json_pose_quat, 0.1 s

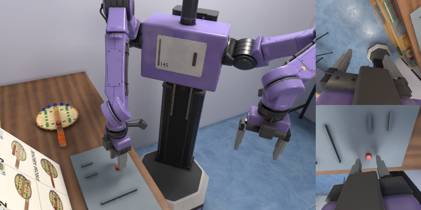R 515 -92 53, 0 0 -100, -59 -81 0, 45. L 478 317 225, 0 0 -100, 0 -100 0, 94. Base. Camera 1048 184 712, -79 -22 -58, -31 95 6
{"right": {"position": [0.515, -0.092, 0.053], "rotation": [0.001, -0.951, 0.310, 0.000], "gripper": 0.045}, "left": {"position": [0.478, 0.317, 0.225], "rotation": [0.000, 1.000, 0.000, 0.000], "gripper": 0.094}, "base": [0.000, 0.000, 0.000]}

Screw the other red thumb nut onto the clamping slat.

{"right": {"position": [0.514, -0.092, 0.045]}}
